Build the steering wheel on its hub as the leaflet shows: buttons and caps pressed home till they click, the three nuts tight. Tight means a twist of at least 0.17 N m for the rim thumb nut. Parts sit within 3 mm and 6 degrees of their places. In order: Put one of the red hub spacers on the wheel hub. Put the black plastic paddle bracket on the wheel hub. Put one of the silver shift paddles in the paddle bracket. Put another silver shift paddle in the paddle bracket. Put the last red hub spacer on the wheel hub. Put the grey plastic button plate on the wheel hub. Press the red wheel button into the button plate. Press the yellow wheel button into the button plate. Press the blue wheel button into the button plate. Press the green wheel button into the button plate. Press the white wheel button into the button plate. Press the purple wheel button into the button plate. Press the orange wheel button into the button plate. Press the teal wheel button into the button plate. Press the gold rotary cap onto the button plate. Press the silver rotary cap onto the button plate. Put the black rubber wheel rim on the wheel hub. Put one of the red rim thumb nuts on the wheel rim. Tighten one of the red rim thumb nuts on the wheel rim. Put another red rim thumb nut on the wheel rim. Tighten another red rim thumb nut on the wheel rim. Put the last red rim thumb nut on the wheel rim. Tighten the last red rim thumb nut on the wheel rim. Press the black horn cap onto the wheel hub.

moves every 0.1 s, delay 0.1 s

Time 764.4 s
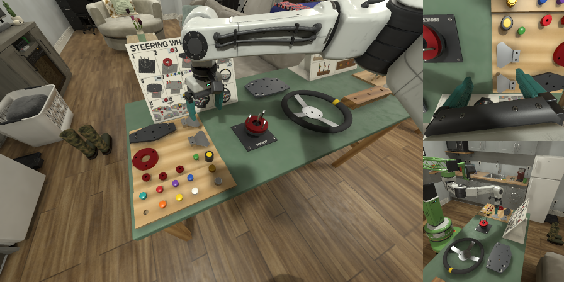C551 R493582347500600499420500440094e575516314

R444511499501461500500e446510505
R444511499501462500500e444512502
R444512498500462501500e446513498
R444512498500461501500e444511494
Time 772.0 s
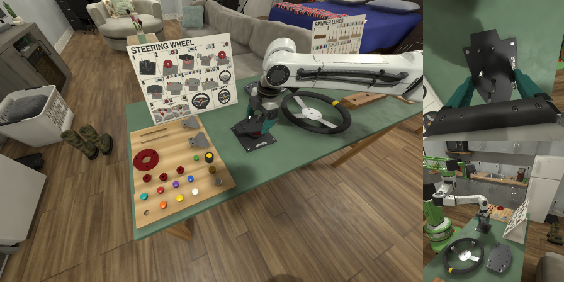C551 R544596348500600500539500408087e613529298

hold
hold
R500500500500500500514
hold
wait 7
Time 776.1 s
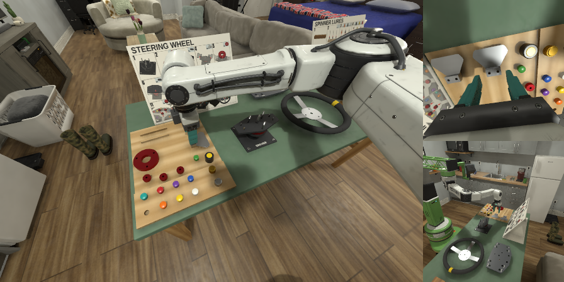C551 R482598334500600500538500408054e565530317

R501515499
R501517499
R500515500
R500511500
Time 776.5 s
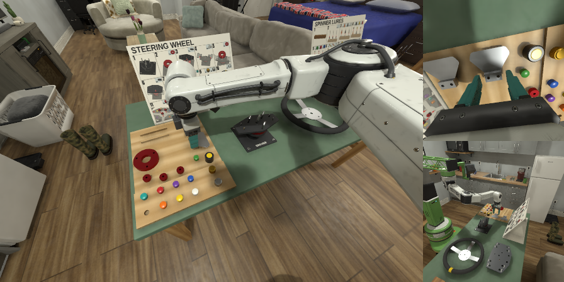C551 R482605334500600500538500408054e565533317

R500506500
hold
R500500500
R500500500500500500473
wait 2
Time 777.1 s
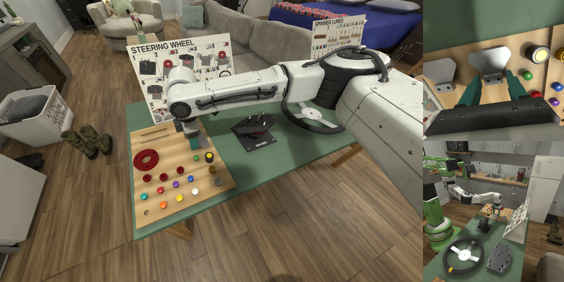C551 R482607334500600500538500408054e565535317

hold
hold
hold
hold
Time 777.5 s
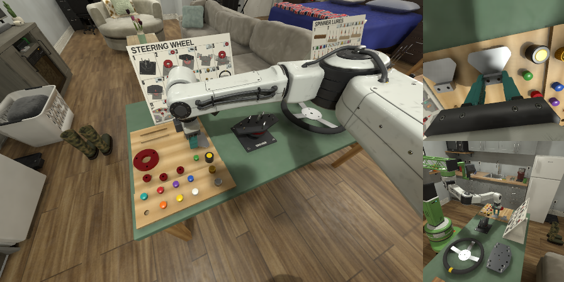C551 R482607334500600500538500408038e565535317

hold
R501497500
R501490500
R502479500e504486500
R507466502e508477500
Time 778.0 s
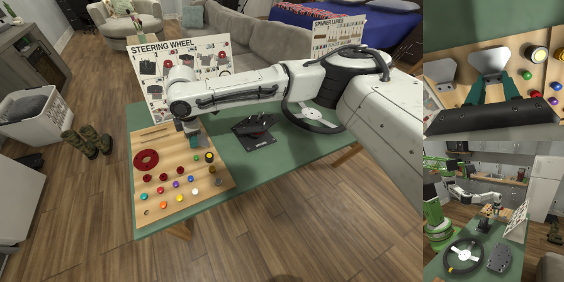C551 R482606334500600500538500408037e565535317

R515457504
R527456507
R537458510e535474492
R546468512e541479489
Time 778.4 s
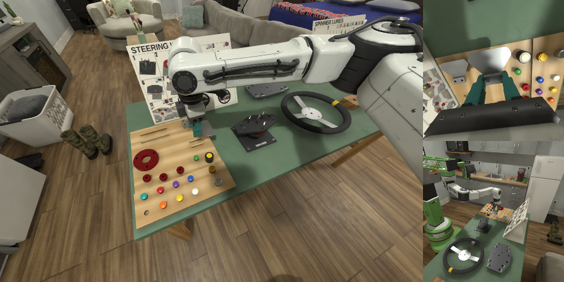C551 R488590336500600500538500408037e572525316

R551477513e542486487
R554487514e543493485
R556496514e543499483
R556500515e542501481
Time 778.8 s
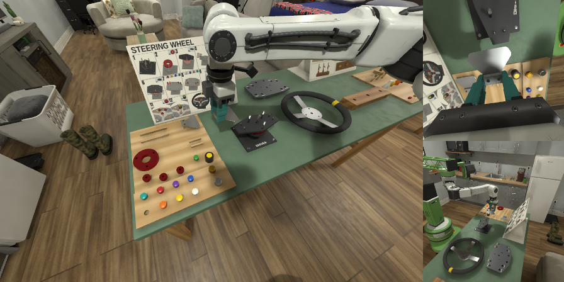C551 R509579341500600500538500408037e589518310

R556500515e539501480
R556500515e536500479
R557500515e533501479
R557500515e530502479
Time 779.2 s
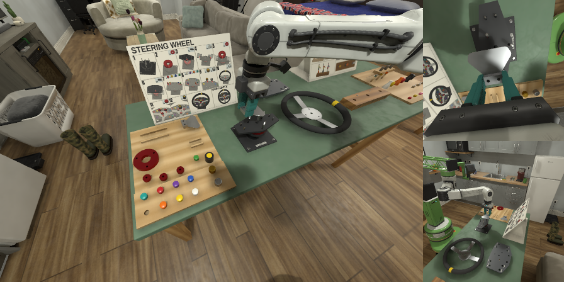C551 R532580348500600500538500408037e606519302

R554502514e527504480
R543510511e520506484
R531518508
R517520505
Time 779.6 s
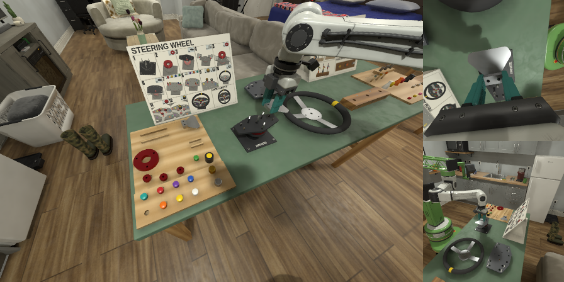C551 R554581353500600500538500408037e617521294

R507516502
R501511500
R500506499
hold
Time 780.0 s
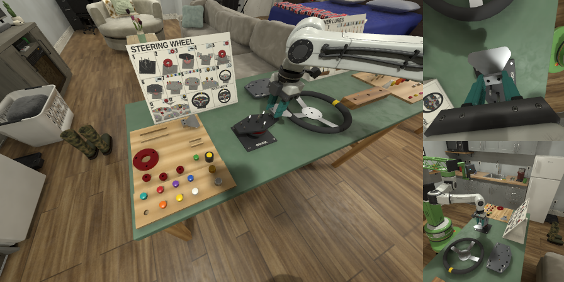C551 R559588354500600500538500408037e619524293

hold
hold
R499500500
R499503500
R500505500501499500500
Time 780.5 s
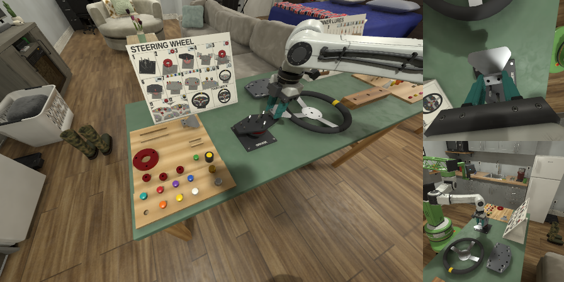C551 R559588354500600500538500408037e619525293

R500505500
R500505500500500500500
R500505500
R500505500
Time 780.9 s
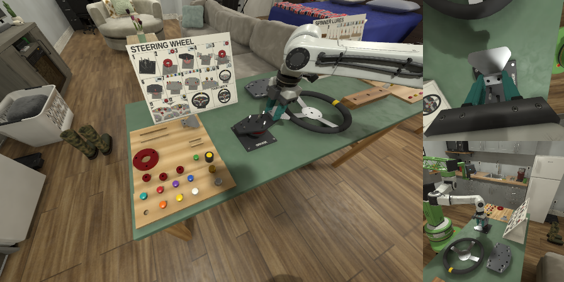C551 R559591354500600500539500408037e619526293

R500505500
R500505500
hold
hold
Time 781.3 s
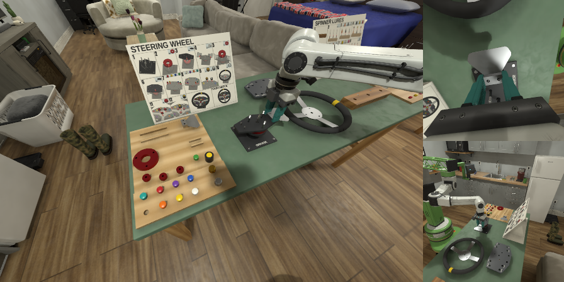C551 R559593355500600500539500408037e619528293

hold
R500500500
R500499500500500500514
R500499500500500500511
hold
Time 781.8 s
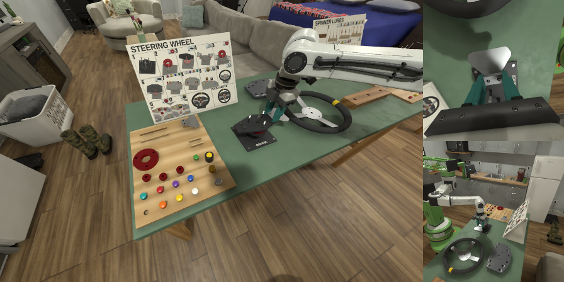C551 R559593355500600500539500408037e619528293

hold
R500498499
R500490499
R499480500e499485500
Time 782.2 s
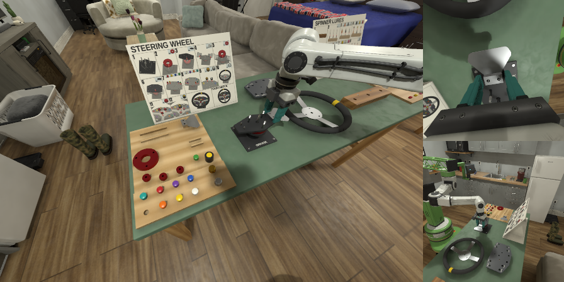C551 R559592354500600500539500408048e619527293

R490470501
R478466501500500500506
R462477502
R450492503e468493524
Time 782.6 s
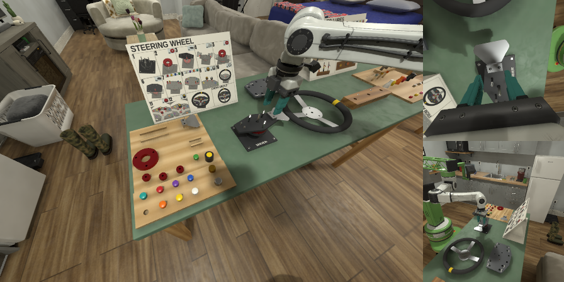C551 R554581355500600500539500408048e616520295

R442500503
R442501503
R442503503
R442503503e455500521
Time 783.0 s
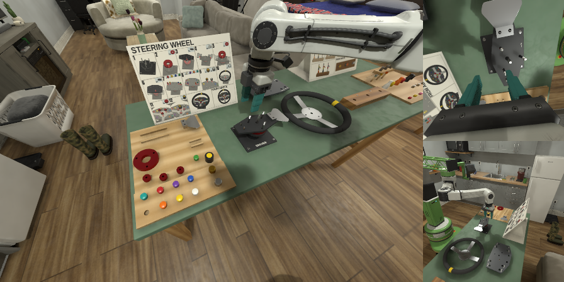C551 R535580356500600500539500408054e601520305

R442504503
R443507503
R443511503
R444513503e449507511
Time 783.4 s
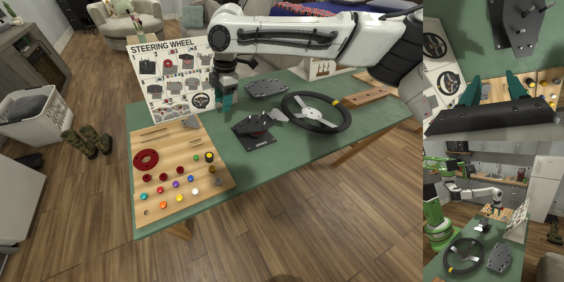C551 R507582357500600500539499408054e581522313

R444515503
R446517503
R450519503
R456519503e455511499
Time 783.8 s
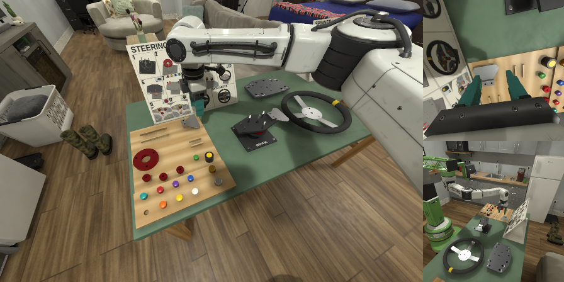C551 R484589359500600499539499408054e559526317

R472518501
R488515501
R498511501
R499505500
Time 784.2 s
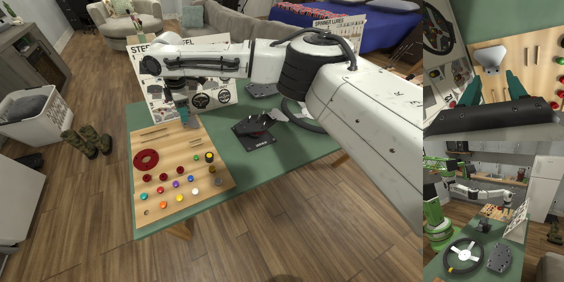C551 R471596359500600500539499408054e545530317

hold
hold
R500505500
R500511500
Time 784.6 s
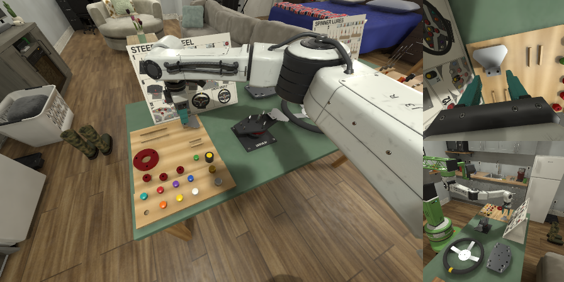C551 R471598359500600500539500408054e545531316

R500516500
R501517500
R501515500
R500511500501500500473
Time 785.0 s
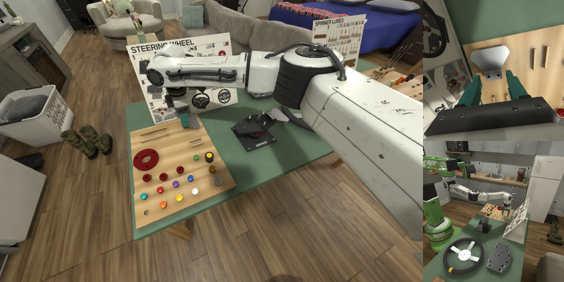C551 R471604360500600500539500408054e545535316

R500506499
hold
hold
hold
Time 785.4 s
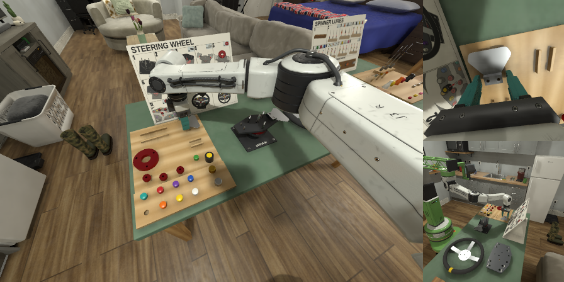C551 R471607359500600501539501408054e545537316

hold
hold
hold
hold
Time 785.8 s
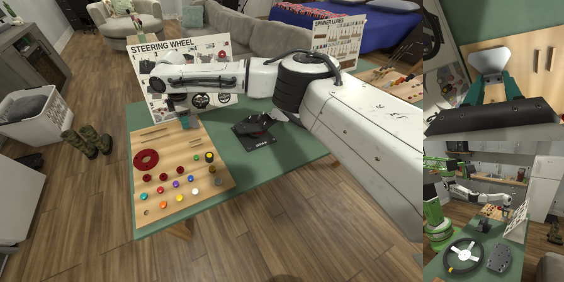C551 R471607359500600501539501408038e545537316

hold
R500498500
R500490500e499492501
R500481500500503500500e501487501
R503472499500519500500e504484502
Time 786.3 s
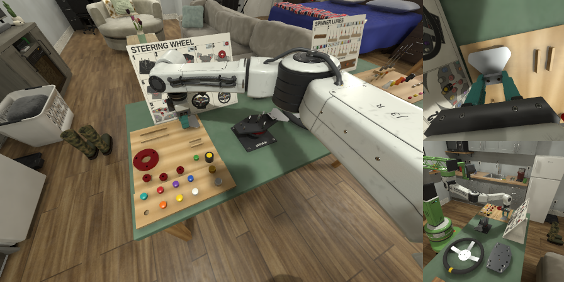C551 R471606359500600501539501408037e545536316

R507469497499536500500e512482501
R518470495500546500500e522482502
R528475492500550500500e532484502
R533478491500551500500e538486500
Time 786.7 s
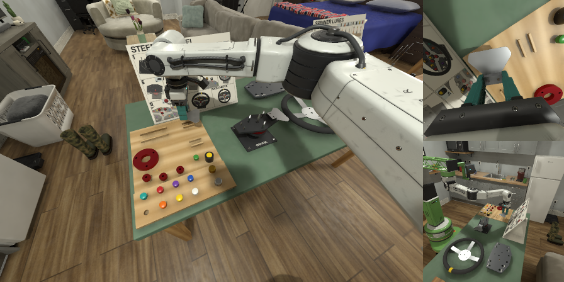C551 R473595359500600501505501400037e550528317

R533479490499552500500e537485498
R534481489499552500500e535485497
R535483489499552500500e536486495
R535486489499551500500e537488493
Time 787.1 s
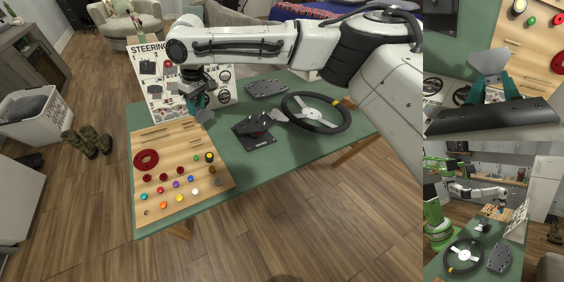C551 R488585354500600501429501430037e566522316

R535488490500551500500e535488492
R536492489500552500500e536489490
R538495489500552500500e537490488
R538497489499552500500e535491487
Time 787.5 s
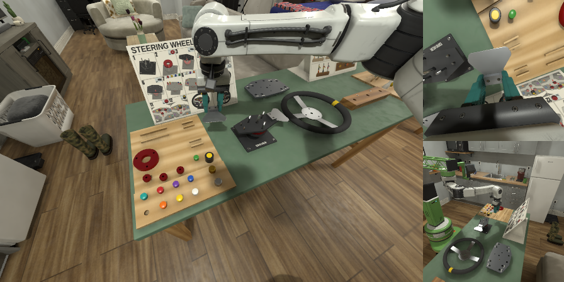C551 R503580350500600501400500497037e581517313

R538499488499552500500e535491485
R538500488499552500500e534493484
R536503489500549500500e533495483
R530510491500540500500e526499486
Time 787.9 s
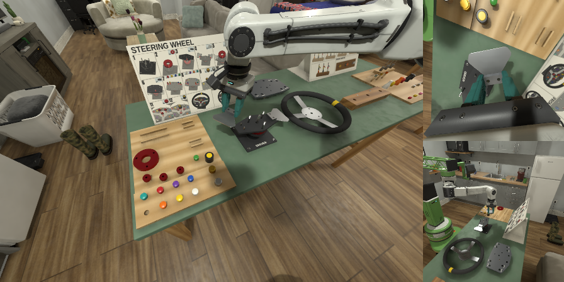C551 R519580345500600500425500566037e596514307

R522517493500529500500e517504491
R512519496500516500500e509507496
R504517498
R500511500
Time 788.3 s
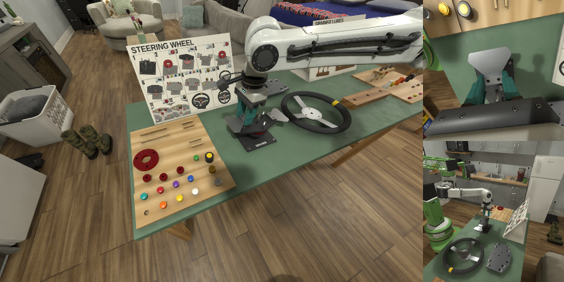C551 R529586342500600500461500592037e604515303

R500505500500500500500
hold
hold
R500501500
R500503500
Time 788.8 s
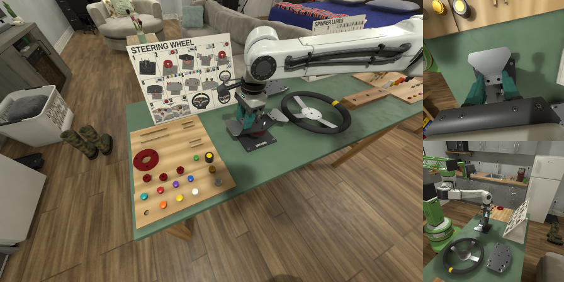C551 R529589342500600500461500592037e605517303

R500505500
R500505500
R500505500
R500505499
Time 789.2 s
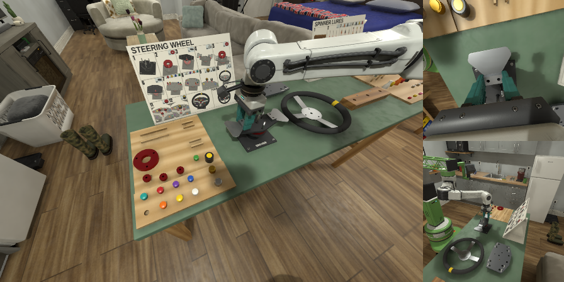C551 R529591342500600500461500592037e605518303

R500505499
R500505500
R500504500
R500502500
